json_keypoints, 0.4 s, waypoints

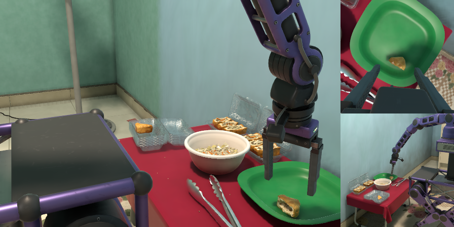R 611 -107 79, 15 8 -99, 42 -91 -1, 76. Camera 161 -570 434, 37 87 -33, 92 -39 -1
{"arm": {"points": [592.4, -116.0, 197.2, 590.3, -63.0, 79.3, 631.2, -150.2, 78.7]}}

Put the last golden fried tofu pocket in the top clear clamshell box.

{"arm": {"points": [597.3, -112.2, 157.3, 595.8, -59.5, 39.2, 636.8, -146.7, 39.1]}}
